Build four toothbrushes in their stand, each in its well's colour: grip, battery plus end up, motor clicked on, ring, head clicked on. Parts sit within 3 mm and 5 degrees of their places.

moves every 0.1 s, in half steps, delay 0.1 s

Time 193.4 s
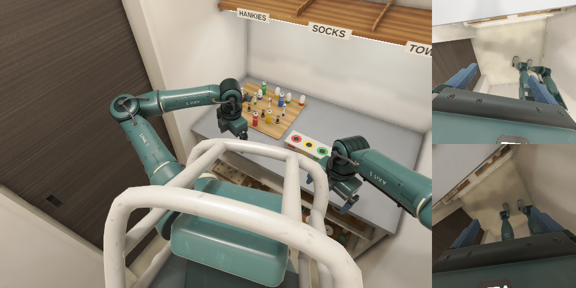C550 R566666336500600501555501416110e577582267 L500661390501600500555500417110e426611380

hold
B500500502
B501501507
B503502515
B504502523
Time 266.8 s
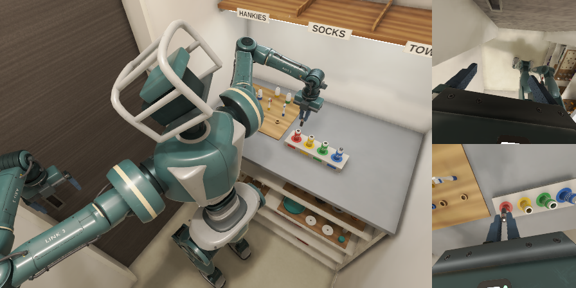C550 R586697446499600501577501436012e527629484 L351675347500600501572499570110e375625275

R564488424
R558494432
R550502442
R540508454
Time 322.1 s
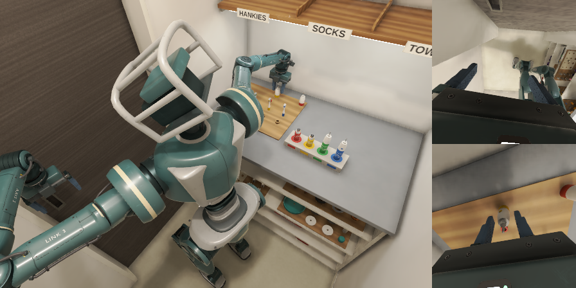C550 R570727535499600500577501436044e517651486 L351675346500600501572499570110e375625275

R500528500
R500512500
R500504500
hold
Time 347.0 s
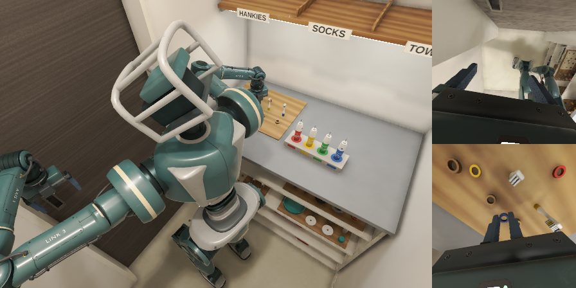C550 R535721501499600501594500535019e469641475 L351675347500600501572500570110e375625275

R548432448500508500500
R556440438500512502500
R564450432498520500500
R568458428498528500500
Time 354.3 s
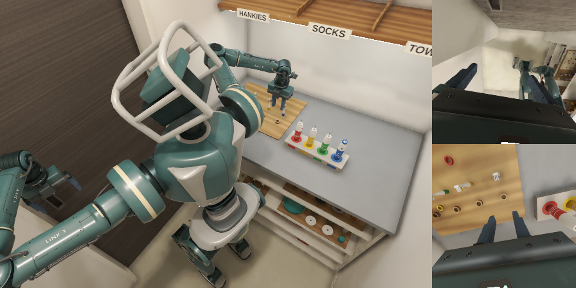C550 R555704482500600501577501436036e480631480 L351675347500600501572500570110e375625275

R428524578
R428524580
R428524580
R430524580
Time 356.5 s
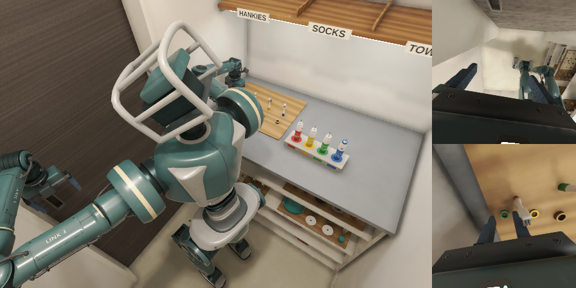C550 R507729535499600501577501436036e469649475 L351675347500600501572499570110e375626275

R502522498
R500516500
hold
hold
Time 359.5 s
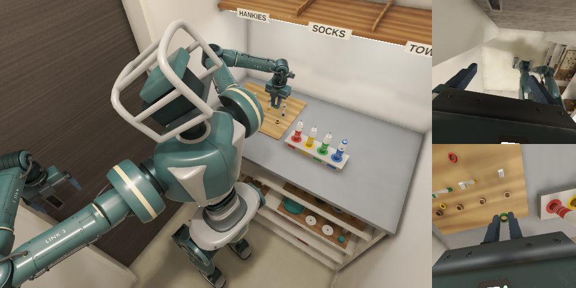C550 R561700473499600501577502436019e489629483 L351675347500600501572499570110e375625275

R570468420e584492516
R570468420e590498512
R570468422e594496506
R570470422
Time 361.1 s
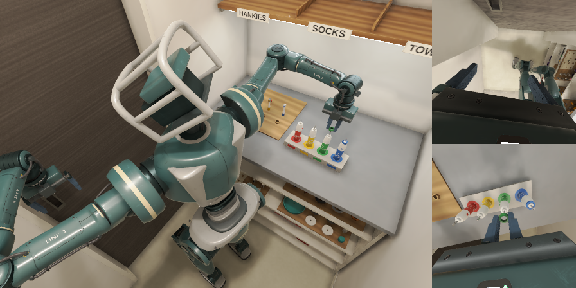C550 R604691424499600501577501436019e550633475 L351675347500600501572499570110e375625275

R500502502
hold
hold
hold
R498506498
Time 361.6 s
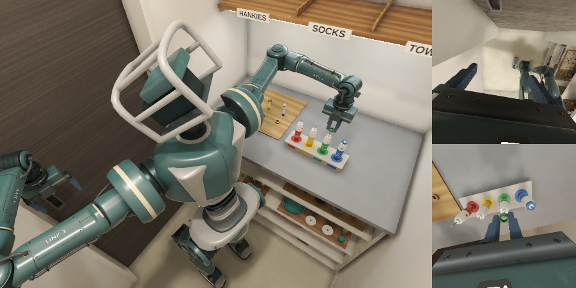C550 R604691424499600501577501436019e550633475 L351675347500600501572500570110e375625275

R498514498
R498520498
R500522498
R500520500
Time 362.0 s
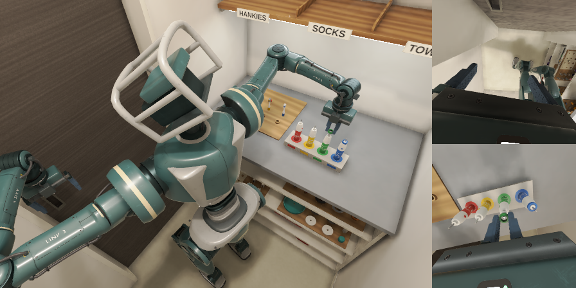C550 R604695424499600501577501436019e550633475 L351675347500600501572500570110e375625275

R500516500
R500514500502500498500
R502514502
R502512502500500500500
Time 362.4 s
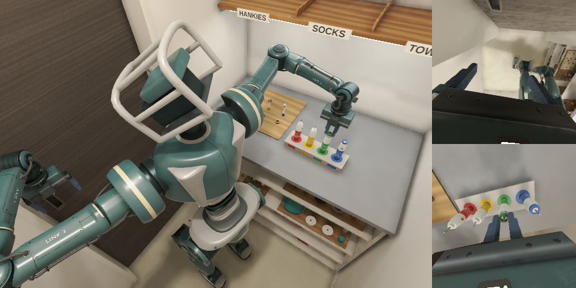C550 R604698424500600502577501436019e550633475 L351675347500600501572499570110e375625275

R500510500
R498508498
R500506500
hold
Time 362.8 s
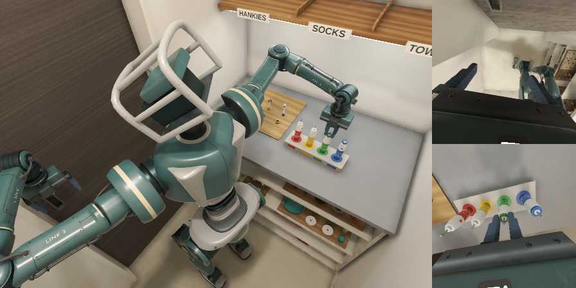C550 R604699424500600501577501436019e550633475 L351675346500600501572499570110e375625275

R500502500
hold
hold
R500502500500500500518
hold
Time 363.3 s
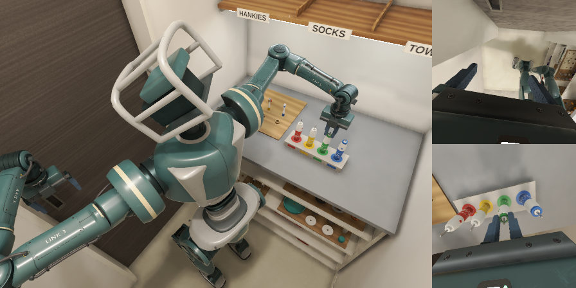C550 R604699424500600501577501436020e550633475 L351675347500600501572499570110e375625275

hold
hold
R500496500
R500484500
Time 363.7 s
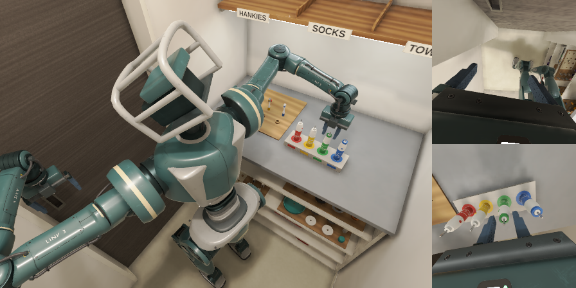C550 R604700424500600501577501436037e550633475 L351675347500600501572500570110e375625275

R496468504
R486454516
R474448532
R456462550
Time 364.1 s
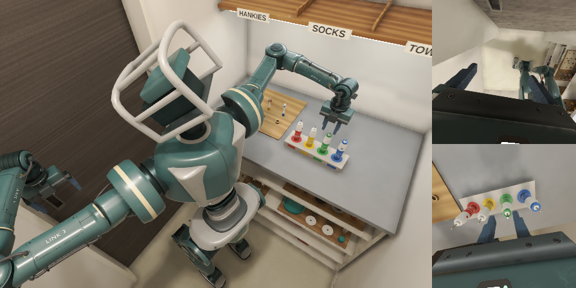C550 R600690429500600501577501436037e546631477 L351675347500600501572500570110e375625275

R440482566
R432502576500502500500
R430514580
R430522580500502502500
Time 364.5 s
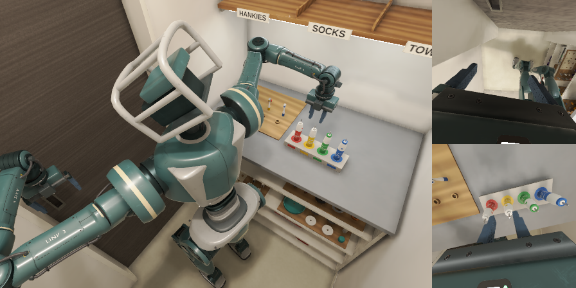C550 R588690443500600501576501435037e525626484 L351675347500600501572500570110e375625275

R430528580500504502500e398500512
R430532580
R430534580500502500500
R430534580500502500500
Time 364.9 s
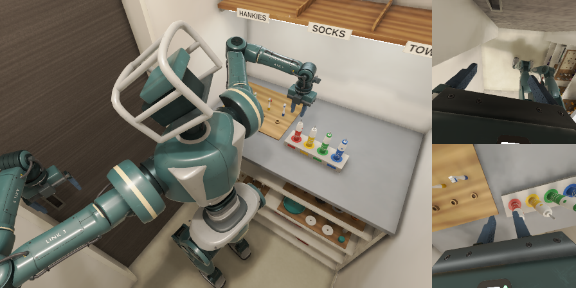C550 R570697462500600501575501434037e503627485 L351675347500600501572500570110e375626275

R432532578
R432532578500502502500
R432534580502504502500
R430534580
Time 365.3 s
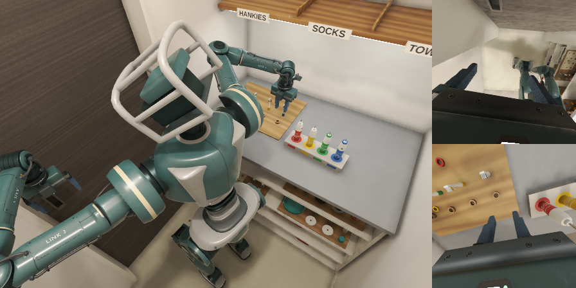C550 R556705479499600501573501432037e485629482 L351675347500600501572500570110e375626275

R430532580500502500500
R432532578500502500500
R432532578
R430534580502502500500
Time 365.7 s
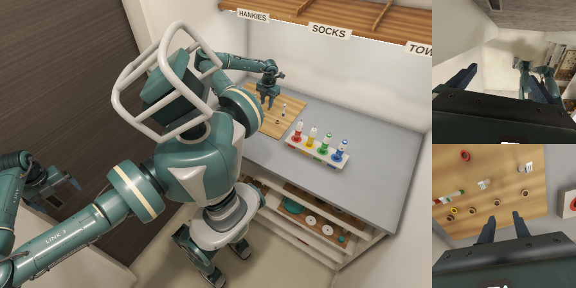C550 R543711494499600501573501431037e473633477 L351675347500600501572500570110e375626275

R430534580500504500500
R432536578e480518490
R434538576
R438540572
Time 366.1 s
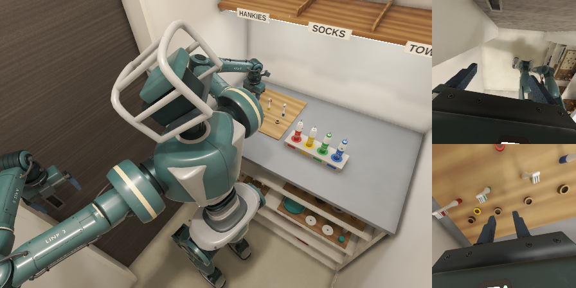C550 R526719513499600500571500430037e468637474 L351675347500600501572499570110e375625275

R444540562
R460536546502502502500
R474534530
R488524516502500500500
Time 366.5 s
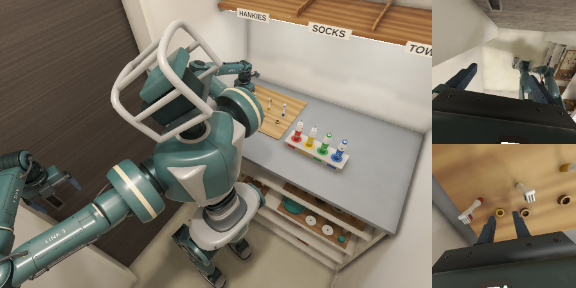C550 R518726521499600500571501429037e467644474 L351675347500600501572499570110e375625275

R496514506
hold
hold
hold
hold
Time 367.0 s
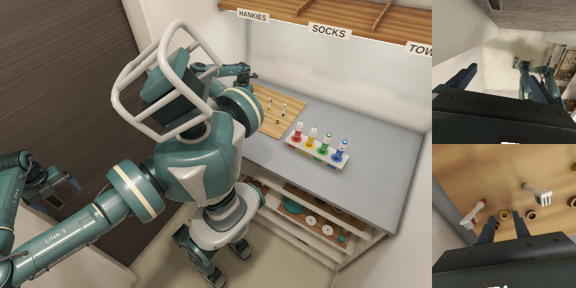C550 R518728522499600501571501429037e467645474 L351675347500600501572500570110e375625275

hold
R502510498
R502520498
R502522498
R500516500
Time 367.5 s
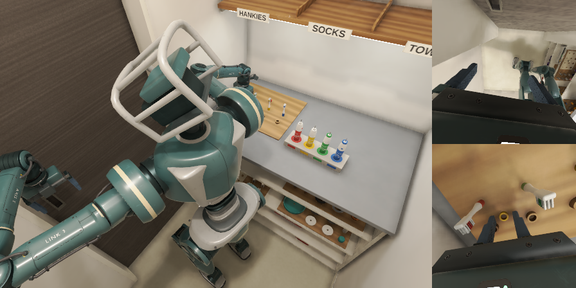C550 R518732521499600501571501430037e468647474 L351675347500600501572500570110e375625275

hold
R500502500
R500500500500500500477
hold
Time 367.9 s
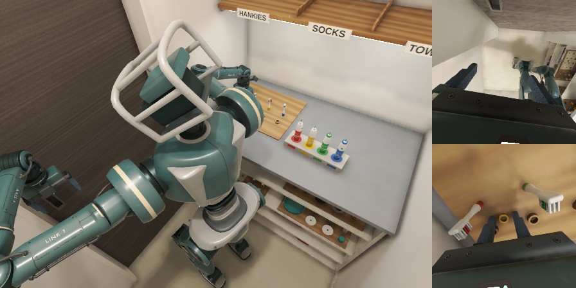C550 R518732521499600501571501430030e468648474 L351675347500600501572500570110e375625275

hold
hold
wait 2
R500498500500500500491
R502484498
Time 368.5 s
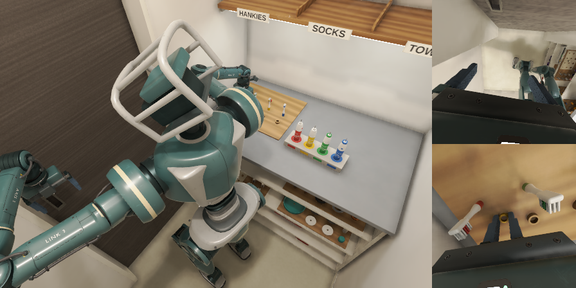C550 R518732521499600501571501430020e468648474 L351675347500600501572500570110e375625275

R504468496e500474502
R514456484
R526452468
R538452452
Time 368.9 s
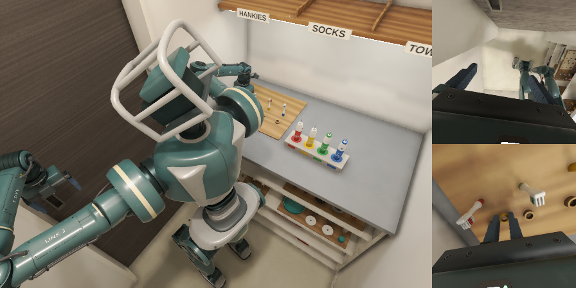C550 R521724518499600501571502430019e467641474 L351675347500600501572500570110e375625275

R550450440
R560452430498498500500
R566454422e518466508
R568458420498498500500e526468512
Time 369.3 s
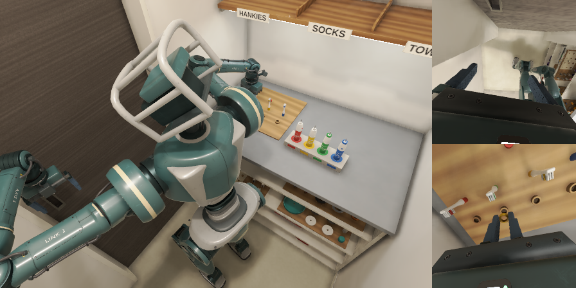C550 R531715506499600501572502430019e469634475 L351675347500600501572500570110e375625275

R568462418500498500500e530470514
R568464418500496500500
R570464418
R570464418498496500500
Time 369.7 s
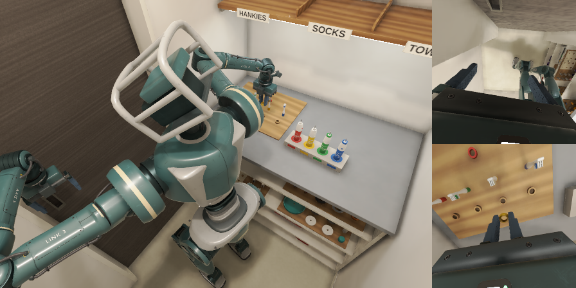C550 R548705486499600502573502432019e477629478 L351675347500600501572500570110e375625275

R568464416
R568464418500498498500
R568462418500498498500
R570464418498496500500
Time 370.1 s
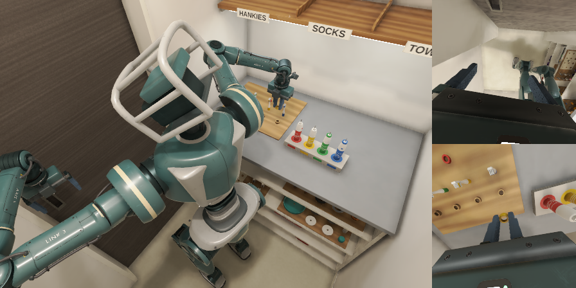C550 R561699470499600501574502433019e492626483 L351675347500600501572499570110e375625275

R570464418498496500500
R570466418
R568468420500498498500
R564474424500496500500
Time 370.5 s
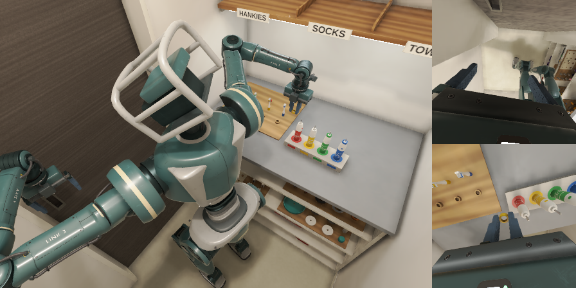C550 R576691453499600501576501435019e512624485 L351675347500600501572499570110e375625275

R560480428
R552488438
R544498448
R528510466
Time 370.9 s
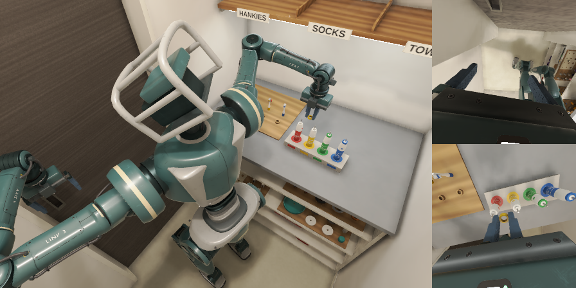C550 R588687438499600501577502436019e530625482 L351675347500600501572499570110e375625275

R516516482
R506516494
R502510498
hold
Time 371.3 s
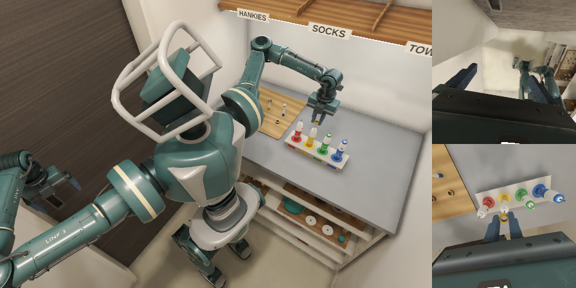C550 R591690434499600501577501436019e534626481 L351675347500600501572499570110e375625275

hold
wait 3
R500508500
R500514502
R500520500
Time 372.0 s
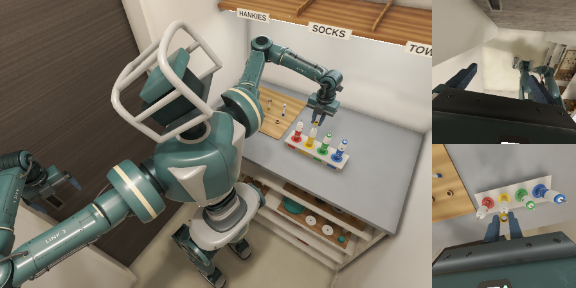C550 R591692435499600501577501436019e534626481 L351675347500600501572500570110e375625275

R500522500500500498500
R500522498
R500518500
R500516500
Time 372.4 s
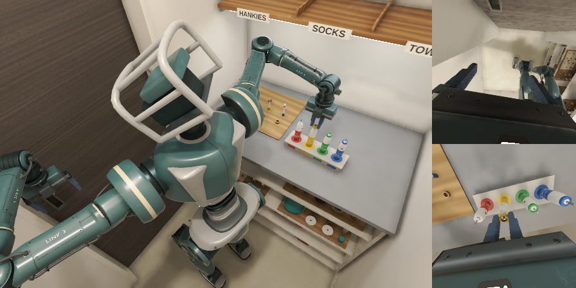C550 R591696434500600501577501436019e535626481 L351675347500600501572500570110e375625275

R502512502
R502510502
R500510502
R500508500
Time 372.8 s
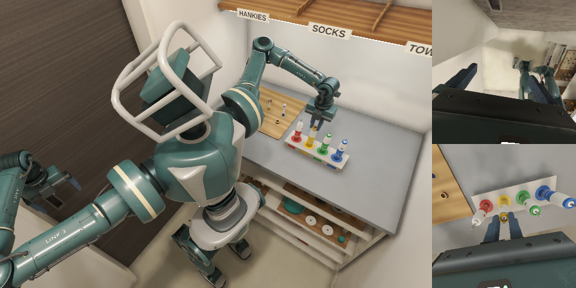C550 R591699435500600501577501436019e535626481 L351675347500600501572500570110e375625275

R500506498
hold
hold
hold
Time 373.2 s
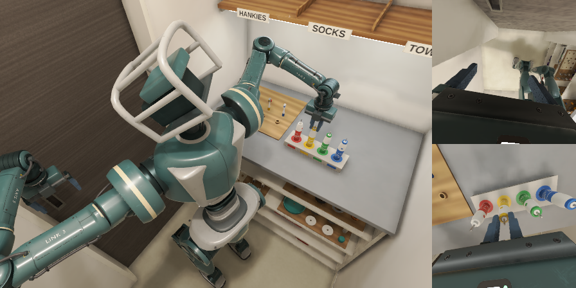C550 R591699435500600501577501436019e535627481 L351675347500600501572499570110e375625275

R500502500500500500517
hold
R500502500
hold
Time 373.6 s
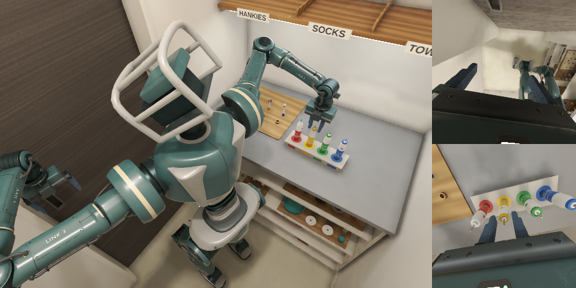C550 R591700435500600501577501436036e535627481 L351675347500600501572500570110e375625275

R500492500
R500476502
R496462510
R490452524
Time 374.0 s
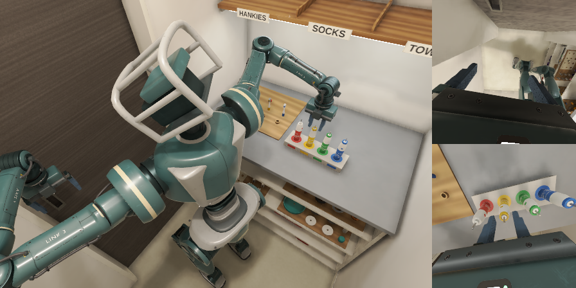C550 R591694436500600501577501436036e534626481 L351675347500600501572500570110e375625275

R484456546
R476472570
R470494586
R466510594
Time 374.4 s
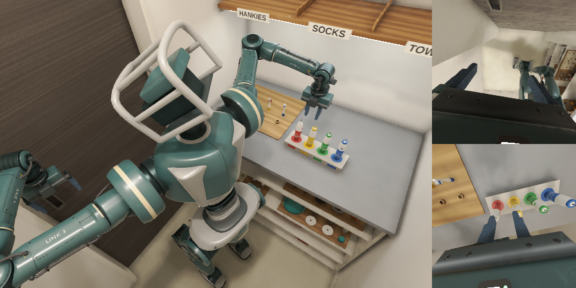C550 R585690451500600501577501436036e521624484 L351675347500600501572500570110e375625275

R466520596
R466528596
R466534594
R466536594
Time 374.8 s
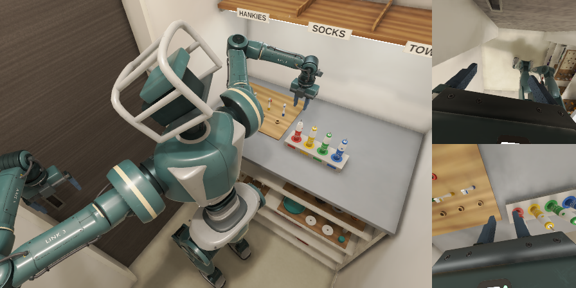C550 R579695469500600501577501436036e507625485 L351675347500600501572500570110e375625275

R468536596
R466536596500500502500
R466536594
R468536592
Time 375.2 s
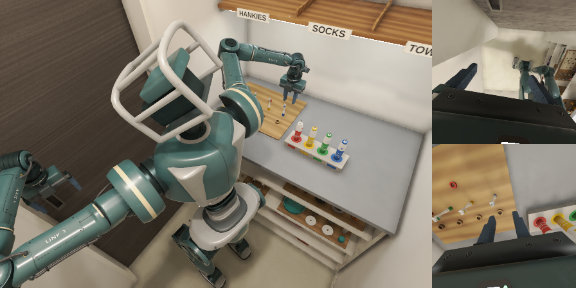C550 R572703490499600500577501436036e499629485 L351675347500600501572499570110e375625275

R468536594
R468540594
R468544592
R468548588
